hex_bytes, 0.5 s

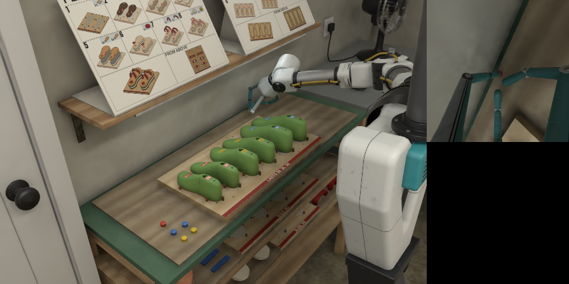R 112 763 1496, -42 76 50, 49 65 -58, 8, tips 0 0 199, 14 8 146, -14 8 146. Base. Camera 785, -3 53 85, 100 5 0

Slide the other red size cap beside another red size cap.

6B384D7CA7E97CC7BAF33800800800800800800800800800800800800
